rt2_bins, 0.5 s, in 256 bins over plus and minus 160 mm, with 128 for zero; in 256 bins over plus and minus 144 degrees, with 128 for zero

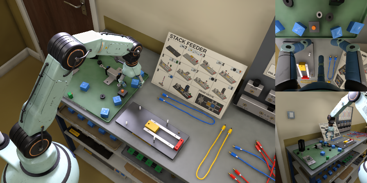R 524 -88 1010, 0 2 -100, 87 -49 -1, 61, tips 0 -39 146, 33 19 146, -34 20 146. Base. Camera -181 -621 2104, 49 35 -80, 57 -82 -1

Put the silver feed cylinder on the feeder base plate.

0 162 229 127 127 128 146 146 128 128 128 128 128 128 128 128 128 128 128 128
